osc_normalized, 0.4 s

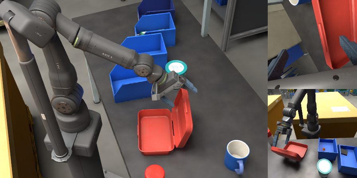R 46 -492 256, 3 -68 -73, -14 72 -68, 110. Camera -906 -539 1311, 67 17 -73, 19 -98 -6

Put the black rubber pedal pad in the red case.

[0.259, 0.209, 0.044, 0.002, 0.008, 0.020, -0.48]
